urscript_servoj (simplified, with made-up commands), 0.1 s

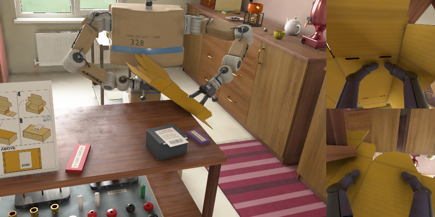R joints 65 26 -121 108 31 4 -37, 293 84 835, 12 99 -4, -99 12 1, 100, tips 0 -58 146, 0 58 147. L joints 97 46 -122 92 -10 22 -16, 491 155 817, 25 -76 -60, 95 30 1, 13, tips 0 17 146, 0 -13 144. Torso joints 391. Base. Camera 1860 -245 1497, -88 18 -44, 16 98 6
right: servoj([1.1258, 0.4512, -2.1141, 1.8805, 0.5359, 0.0672, -0.6463])
right: rq_move(53)
right: set_thumb([0.000, -0.058, 0.146])
right: set_index([0.000, 0.058, 0.147])
left: servoj([1.6878, 0.8040, -2.1340, 1.6077, -0.1688, 0.3760, -0.2835])
left: rq_move(229)
left: set_thumb([0.000, 0.017, 0.146])
left: set_index([0.000, -0.013, 0.144])
set_torso([0.391])
set_base([0.000, 0.000, 0.0000])

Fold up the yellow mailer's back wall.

right: servoj([1.3812, 0.4238, -2.0772, 1.9748, 0.2754, -0.1026, -0.4291])
right: set_index([0.000, 0.059, 0.146])
left: servoj([1.6716, 0.7862, -2.1388, 1.5965, -0.1721, 0.3659, -0.2812])
left: rq_move(249)
left: set_thumb([0.000, 0.009, 0.143])
left: set_index([0.000, -0.007, 0.143])
set_base([0.000, 0.000, -0.0003])
